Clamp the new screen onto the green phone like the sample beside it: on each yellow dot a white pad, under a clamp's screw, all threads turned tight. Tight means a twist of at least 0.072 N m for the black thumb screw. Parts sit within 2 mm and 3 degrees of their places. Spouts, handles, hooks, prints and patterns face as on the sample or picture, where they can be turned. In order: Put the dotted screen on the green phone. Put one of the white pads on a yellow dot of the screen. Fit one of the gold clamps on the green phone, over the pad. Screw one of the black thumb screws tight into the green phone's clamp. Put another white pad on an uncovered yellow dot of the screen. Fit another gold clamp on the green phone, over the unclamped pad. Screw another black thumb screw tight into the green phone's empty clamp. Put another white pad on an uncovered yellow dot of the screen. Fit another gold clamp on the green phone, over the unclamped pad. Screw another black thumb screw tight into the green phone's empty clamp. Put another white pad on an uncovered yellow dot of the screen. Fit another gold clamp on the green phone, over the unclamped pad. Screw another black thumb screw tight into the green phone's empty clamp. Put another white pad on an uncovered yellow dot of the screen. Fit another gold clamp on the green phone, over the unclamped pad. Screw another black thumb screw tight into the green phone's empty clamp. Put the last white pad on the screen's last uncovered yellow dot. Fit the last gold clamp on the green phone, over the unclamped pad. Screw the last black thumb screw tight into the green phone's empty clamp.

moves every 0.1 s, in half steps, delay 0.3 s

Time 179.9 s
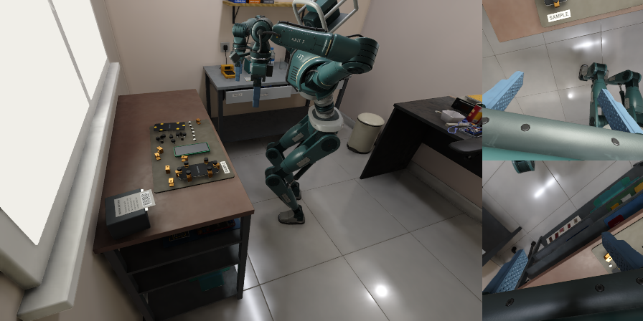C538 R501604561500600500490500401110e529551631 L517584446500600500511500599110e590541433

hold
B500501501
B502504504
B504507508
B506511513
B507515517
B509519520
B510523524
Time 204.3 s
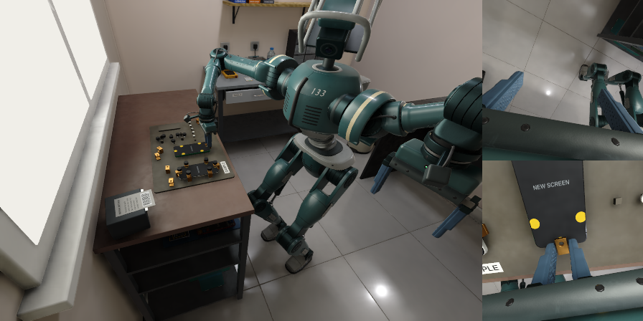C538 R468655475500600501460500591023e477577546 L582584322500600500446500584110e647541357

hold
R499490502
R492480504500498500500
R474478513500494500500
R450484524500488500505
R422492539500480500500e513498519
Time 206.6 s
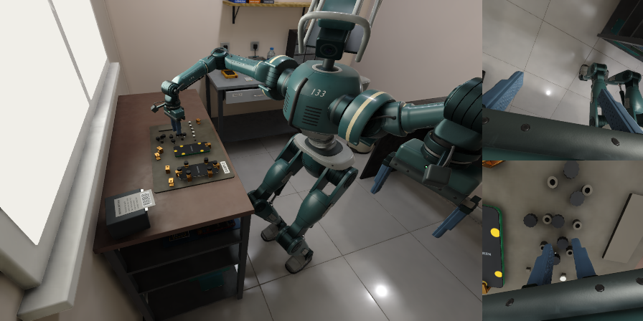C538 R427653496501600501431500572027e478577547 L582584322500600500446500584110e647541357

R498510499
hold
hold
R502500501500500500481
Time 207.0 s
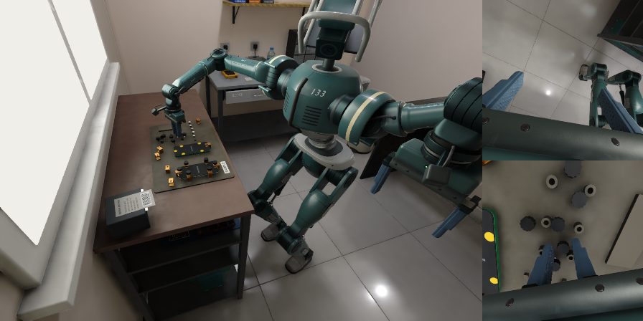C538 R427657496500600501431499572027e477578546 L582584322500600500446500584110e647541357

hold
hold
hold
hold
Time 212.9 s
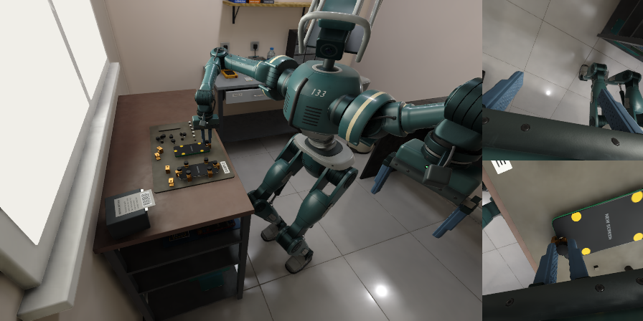C538 R467652474500600500401500487016e477576546 L582584322500600500446500584110e647541357

R500510503501624498500e498504496
R500510503500626500500e500502500
R500510503500626500500e500504500
R500510503500624500500e500502500
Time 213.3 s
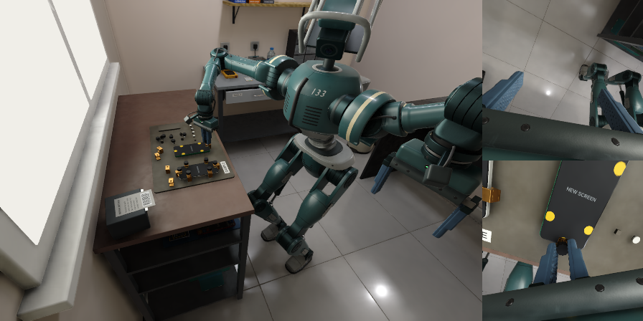C538 R466652474500600501428500569016e477577546 L582584322500600500446500584110e647541357

R500510503501624498500
R500510503501624498500
R500510503501624498500
R500510503500622500500
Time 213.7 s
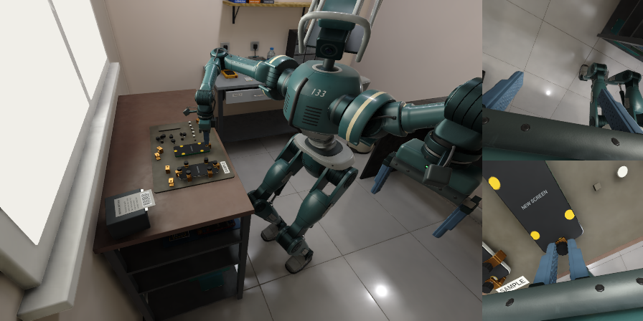C538 R466652474500600500509500600016e477577546 L582584322500600500446500584110e647541357

R502510501500608500500e500500503
R502510501500586500500e498498496
R502510501501550498500
R500508503501520498500
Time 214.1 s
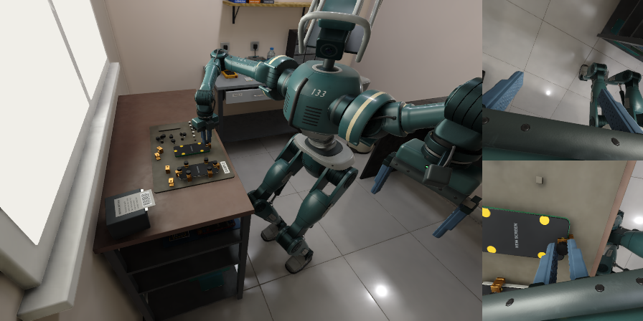C538 R466652474500600500582500557016e477578546 L582584322500600500446500584110e647541357

R502506501
R500502500
R500500500
hold
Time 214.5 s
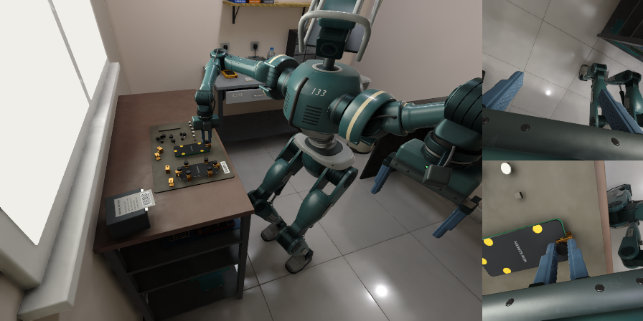C538 R466652474500600501596499529016e477578546 L582584322500600500446500584110e647540357

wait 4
R500500500500500500510
R500500500500500500508
hold
hold
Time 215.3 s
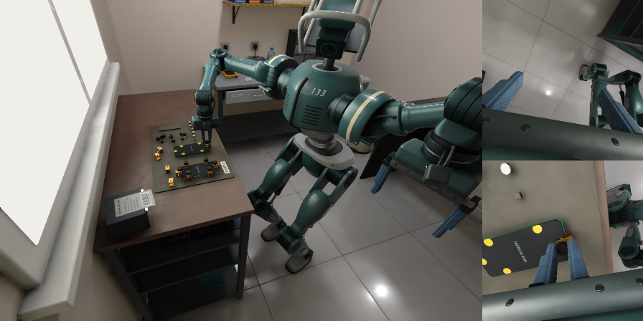C538 R467652474501600501596499529016e477578546 L582584322500600500446500584110e647540357

hold
R500496500
R501490498
R501488498
R498488499
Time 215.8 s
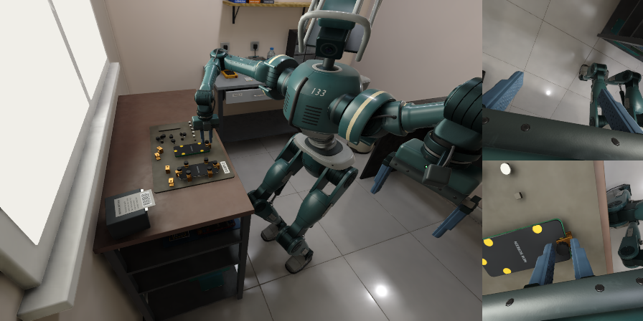C538 R467652474501600501596499529024e477578546 L582584322500600500446500584110e647540357

R500492500499500502500
R500494500499500502485
hold
hold
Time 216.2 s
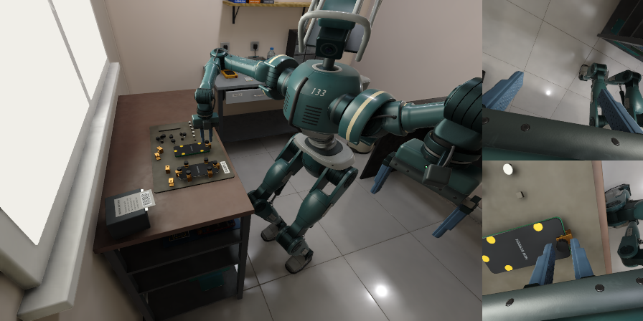C538 R466649474500600501596499529024e477577546 L582584322500600500446500584110e647540357

hold
hold
hold
hold
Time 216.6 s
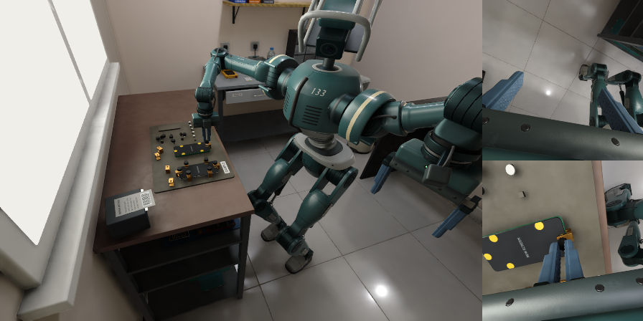C538 R466649474500600501596500529008e477577546 L582584322500600500446500584110e647540357

R500502500502468501500
R500500500502432501500
R500500500500404500500
R500500500500388500500e502496501
R500500500502380501500
R500500500502378501500
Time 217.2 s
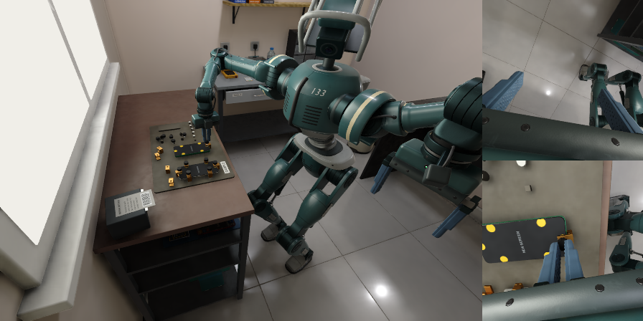C538 R466649474499600501586500550008e477577546 L582584322500600500446500584110e647540357

R500500500503376500500
R500500500501378498500e500494500
R500500500501378498500
R500500500500378500500
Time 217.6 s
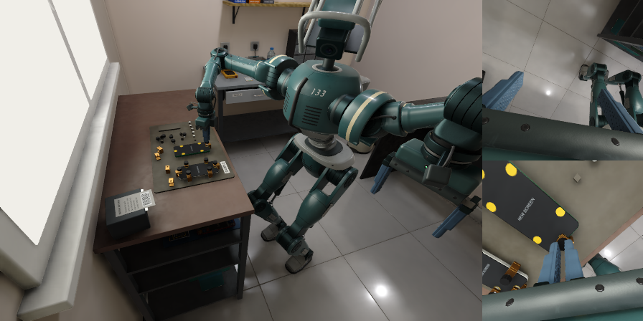C538 R467649474499600501519499598008e477577546 L582584322500600500446500584110e647541357

R500500500500376500500
R500500500500378500500e500496497
R500500500502378501500
R500500500502376501500
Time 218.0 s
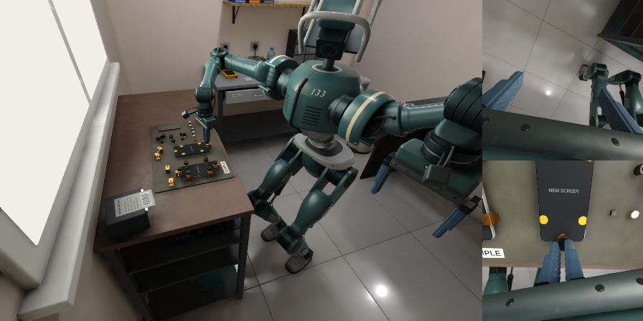C538 R467649474500600501435499576008e477577546 L582584322500600500446500584110e647541357

R500500500501376498500
R500500500501378498500e500496500
R500500500500378500500
R500500500500376500500
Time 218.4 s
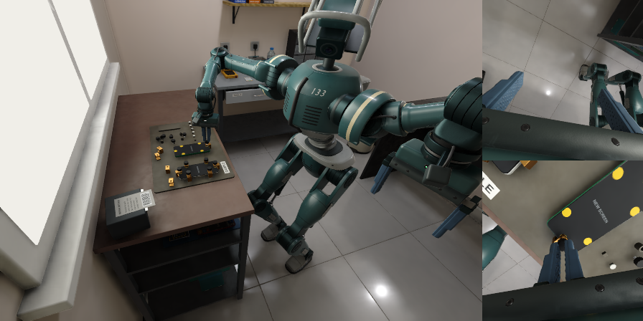C538 R467649474499600501400499497008e477576546 L582584322500600500446500584110e647541357

R500500500502378501500e500496500
R500500500502376501500
R500500500503376500500
R499500502501378498500
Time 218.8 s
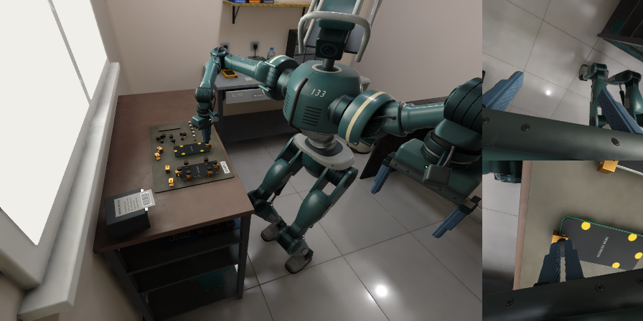C538 R467649474500600500440500420008e477576546 L582584322500600500446500584110e647541357

R500500500501378498500e500496503
R500500500500380500500
R500500500502394501500
R500502500502416501500
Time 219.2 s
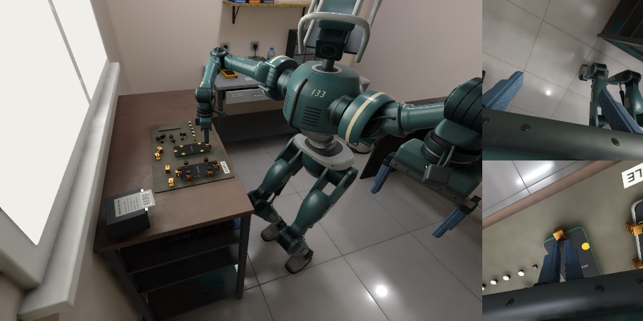C538 R466649474500600501525501403008e477576546 L582584322500600500446500584110e647541357

R502510501500452500500
R502516504500488500500e500498500
R502518504500530500500
R501522506501566498500
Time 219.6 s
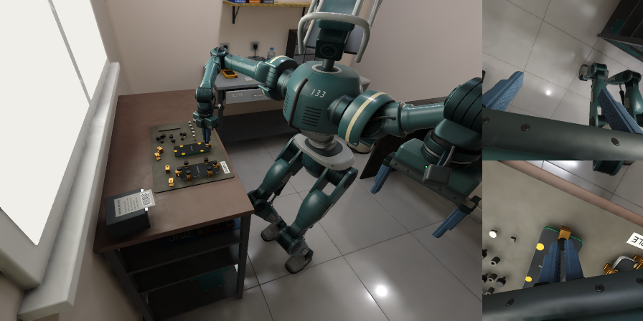C538 R466649474499600501585501447008e477576546 L582584322500600500446500584110e647541357

R501522506500596497500
R501522506500614497500
R503522505501624498500e499504502
R503522505501626498500e497502495
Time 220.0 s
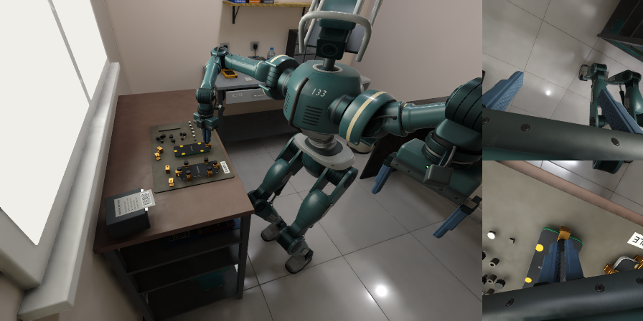C538 R467650474499600500576501435008e477576546 L582584322500600500446500584110e647541357

R503522505500626497500e500506500
R503522505500626497500e500506503
R503522505500626497500e498506496
R502522504500626497500e498506499
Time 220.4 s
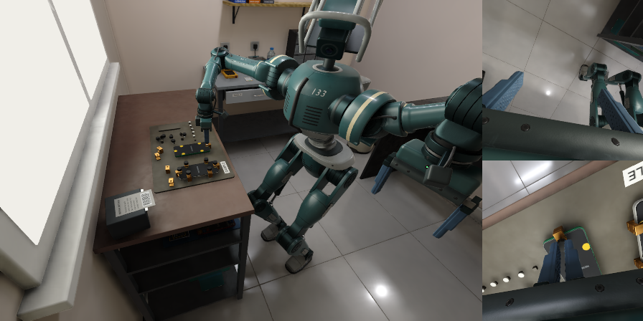C538 R467650474499600501502501400008e477576546 L582584322500600500446500584110e647541357

R502522504498626499500e500506500
R502522504498626499500e500508500
R502522504500626497500e498506499
R502524504500626497500e499506502
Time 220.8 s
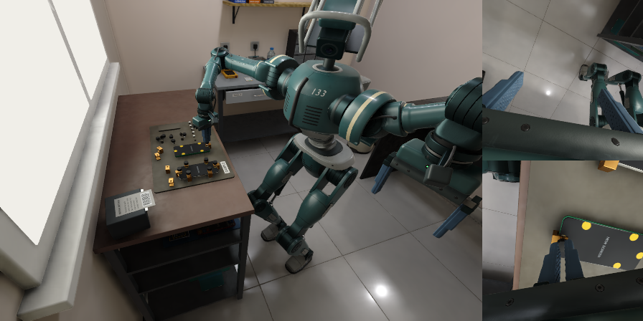C538 R466650474499600500423499436008e477577546 L582584322500600500446500584110e647541357

R502524504500626500500e499508502
R502522504500626500500e498508499
R502524504500626497500e498506499
R502524504500626497500e499506502
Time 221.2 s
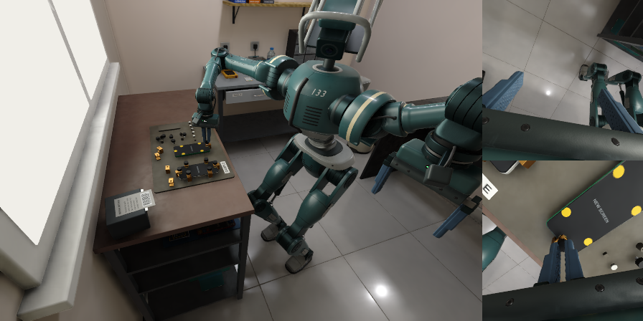C538 R467650474499600500402499520008e478577546 L582584322500600500446500584110e647541357

R502524504501626498500e497506497
R502524504501626498500e497506495
R502524504498624499500e500506500
R502524504498624499500
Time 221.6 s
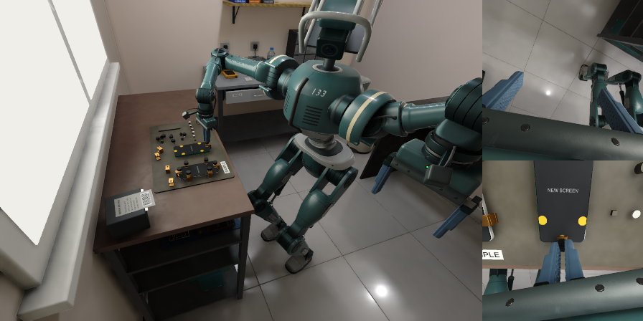C538 R467650474499600500455499589008e478577547 L582584322500600500446500584110e647541357

R502524504500626497500
R502524504500624497500
R502524504501608498500
R500520503501586498500
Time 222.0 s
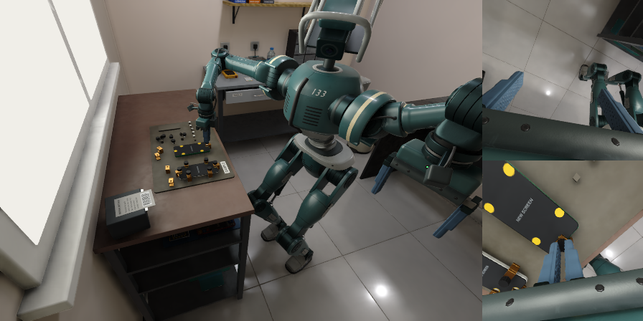C538 R467650474498600500541501591008e478578547 L582584322500600500446500584110e647541357

R499508502500552497500e498496493
R498496499
R498494499
hold
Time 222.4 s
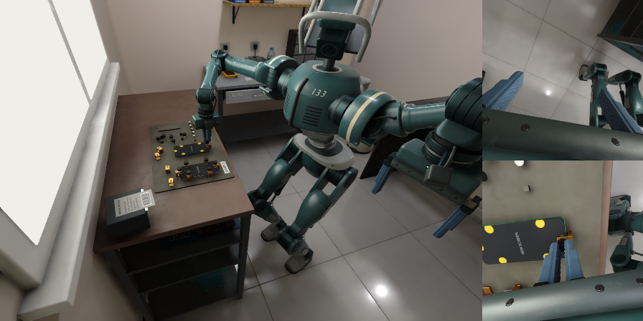C538 R467650474499600501593501537008e477579546 L582584322500600500446500584110e647541357

hold
hold
R500500500502470501500
R500500500502434501500
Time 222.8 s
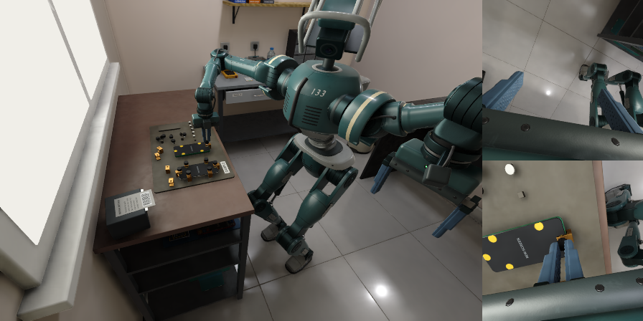C538 R467649474500600501596500529008e477578546 L582584322500600500446500584110e647541357

R500500500500404500500
R500502500501386498500
R500502500503380500500e498496496
R500500500502378501500
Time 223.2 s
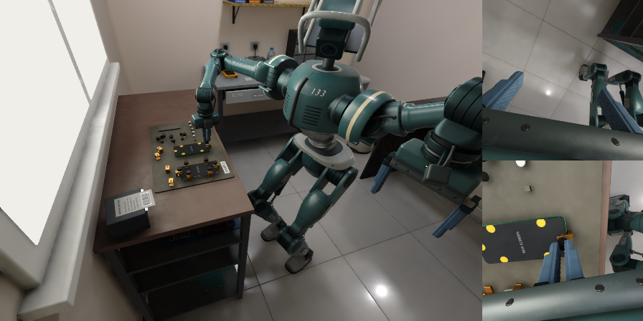C538 R466649474499600501587500550008e477578546 L582584322500600500446500584110e647541357

R500500500500378500500
R500500500500376500500e502496501
R498500499500378500500
R500500500501378498500
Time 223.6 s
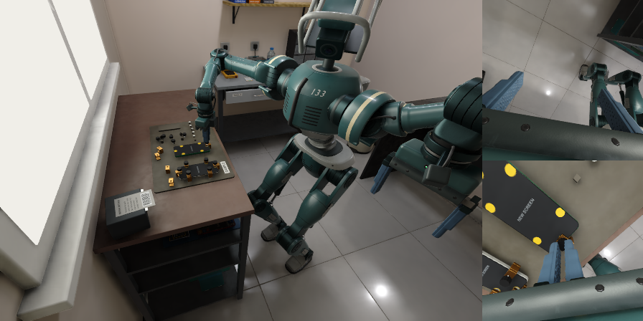C538 R466649474499600501520499598008e477578546 L582584322500600500446500584110e647541357

R500502500503378500500
R500502500500378500500e500496497
R500500500500378500500
R500500500500378500500
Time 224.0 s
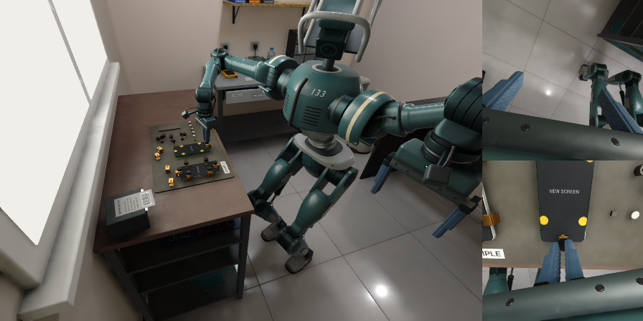C538 R466649474499600501436499576008e477577546 L582584322500600500446500584110e647541357

R500500500502378501500
R500500500503376500500
R502500501501376498500e500494497
R500500500501376498500
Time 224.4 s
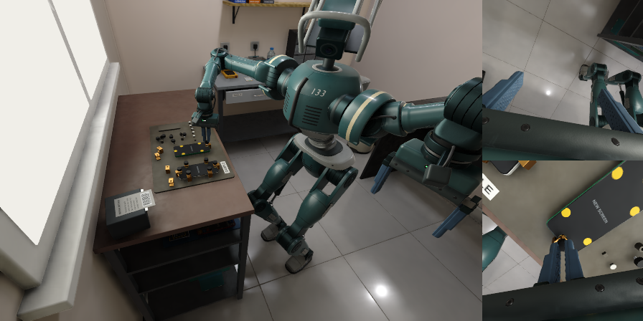C538 R466649474500600500400500498008e477577546 L582584322500600500446500584110e647541357

R500500500500378500500
R500500500500378500500
R500500500500378500500e500496497
R500500500502376501500
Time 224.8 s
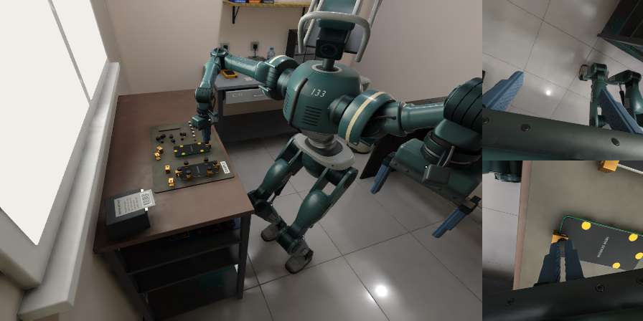C538 R466649474500600501440501420008e477577546 L582584322500600500446500584110e647541357

R500500500502376501500
R500502500503380500500
R500500500501394498500e498496496
R500502500500414500500
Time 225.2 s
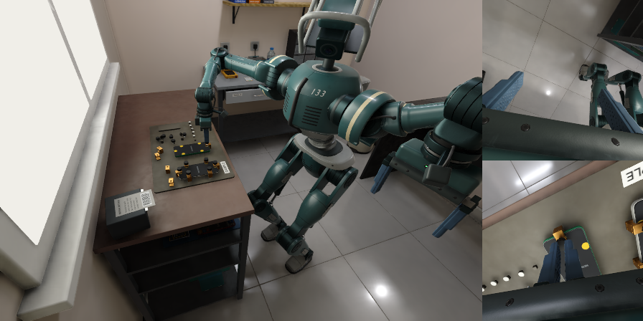C538 R466649474499600501524501403008e477576546 L582584322500600500446500584110e647541357

R500508503500450500500
R502518504500488500500
R500518503500530500500
R502522504500566500500
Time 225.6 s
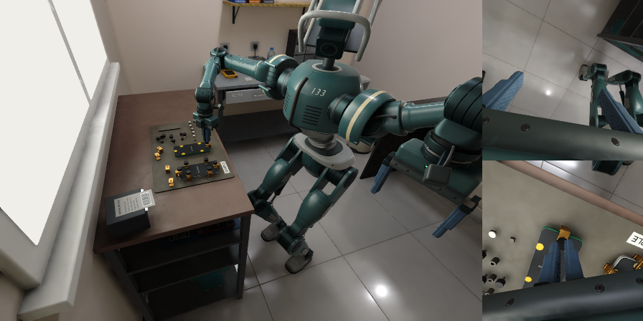C538 R466649474500600501585501447008e477576546 L582584322500600500446500584110e647540357

R502522504501596498500
R502522504500614497500e498504493
R502522504500624497500e498502496
R502522504498626499500e500506497
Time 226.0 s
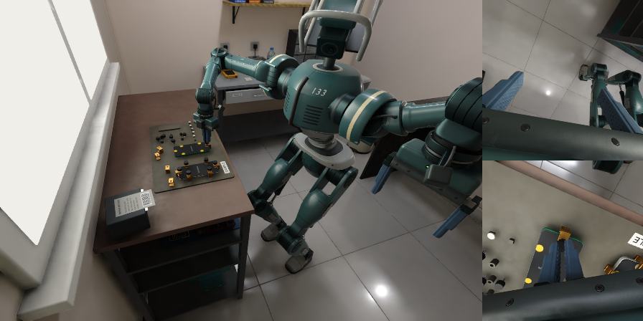C538 R467650474499600500576501435008e477577546 L582584322500600500446500584110e647540357

R502522504500626497500e500508503
R502522504500626497500e498508496
R502522504500624497500e498506496
R502522504498626499500
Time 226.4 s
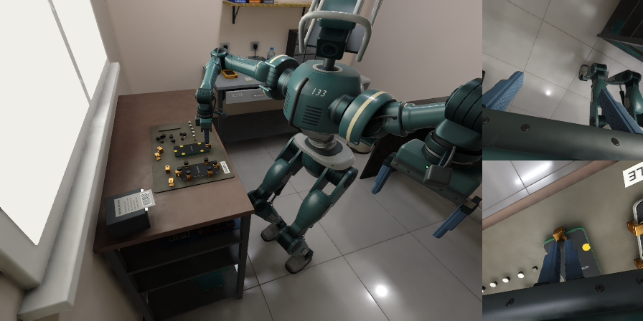C538 R467650474499600500502500400008e477577546 L582584322500600500446500584110e647541357

R502522504498626499500
R502524504498626499500
R502524504500624497500
R502524504500626497500e498502496
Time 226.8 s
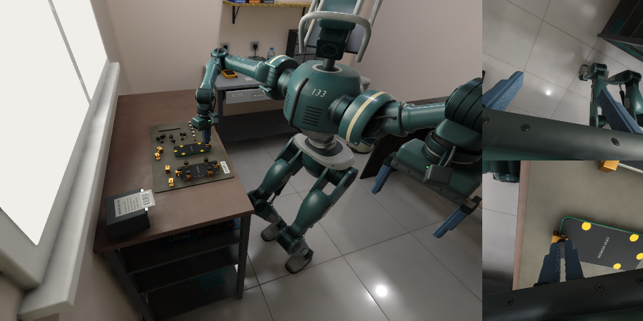C538 R466650474499600500423499436008e478577546 L582584322500600500446500584110e647541357

R502524504501626498500
R502524504500626500500
R502524504498626499500
R502524504498624499500
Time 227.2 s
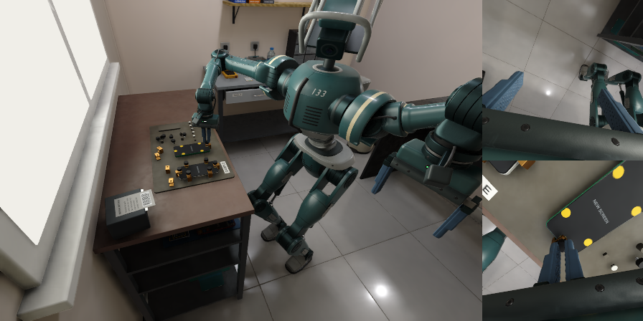C538 R466650474499600500402499521008e478578547 L582584322500600500446500584110e647541357

R503524503500626497500e498502499
R503524503500626497500e497498495
R503524503500626497500
R503524503500626497500
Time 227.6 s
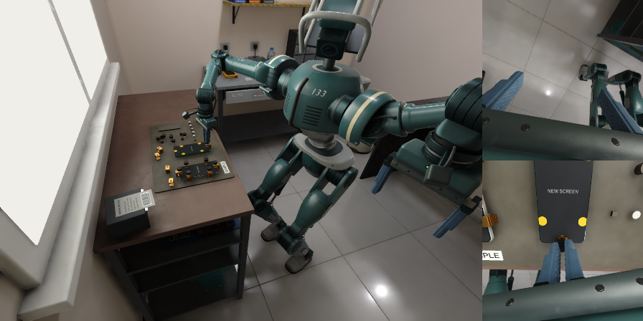C538 R466650474498600500455499589008e478579547 L582584322500600500446500584110e647541357

R502524504498626499500
R502524504498622499500
R502524504500608497500
R500520503500588497500e498500496
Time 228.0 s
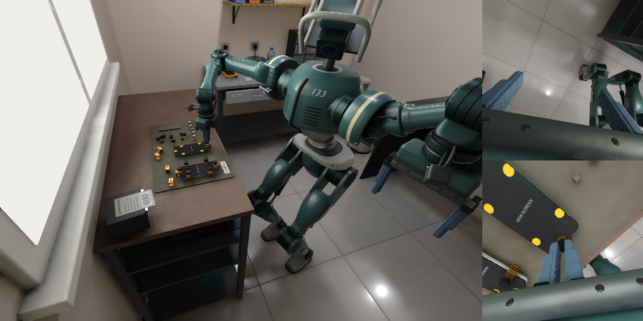C538 R467650474498600501542500591008e478579546 L582584322500600500446500584110e647541357

R502508501501552498500
R500496500501522498500
R498494499
hold
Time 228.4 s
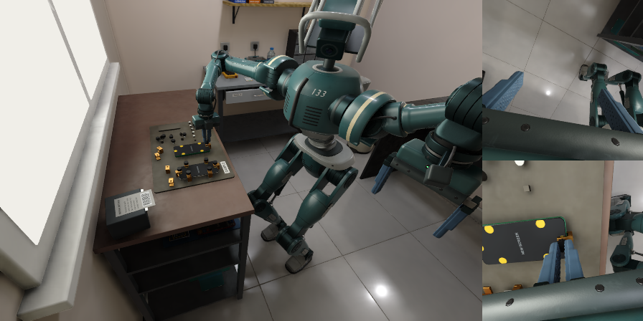C538 R467650474499600500593501537008e478579547 L582584322500600500446500584110e647541357

hold
R500500500
R500500500500494500500
R500500500500468500500
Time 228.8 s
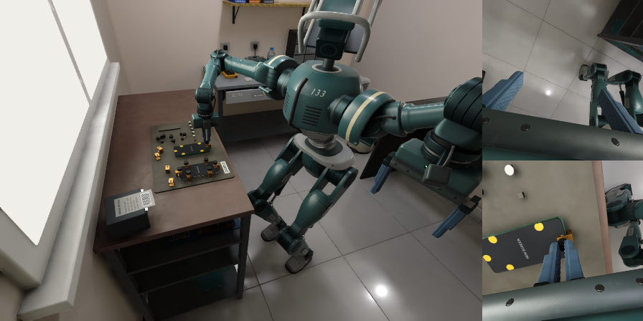C538 R466649474499600501596500528008e477579546 L582584322500600500446500584110e647541357

R500500500500436500500
R500502500500406500500
R501502498503388500500
R501500498503378500500e498494499
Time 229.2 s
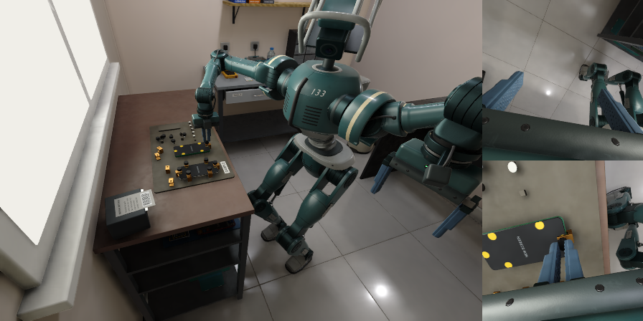C538 R466649474499600501593500537008e477579546 L582584322500600500446500584110e647541357

R500500500500376500500
R500500500500378500500
R500500500500378500500
R500500500502378501500e500494497
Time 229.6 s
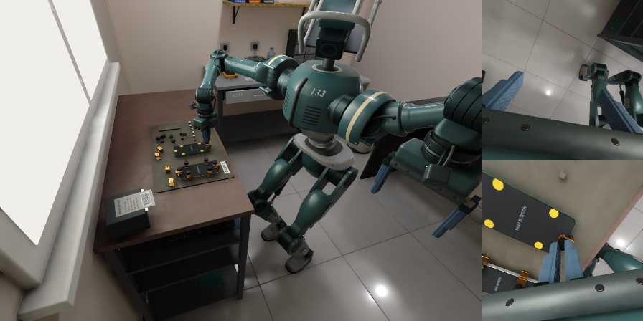C538 R467649474499600501540499591008e477579546 L582584322500600500446500584110e647541357

R500502500503376500500
R500500500501376498500
R500502500501378498500
R499500502500378500500e502496501
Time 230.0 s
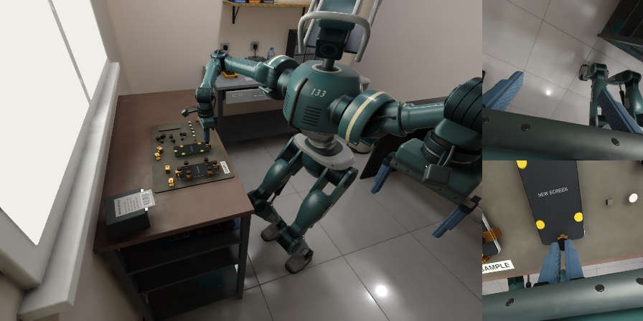C538 R467649474499600501454499589008e478579546 L582584322500600500446500584110e647541357

R500500500500378500500
R500500500500378500500
R500502500502378501500
R500500500502378501500e500496500
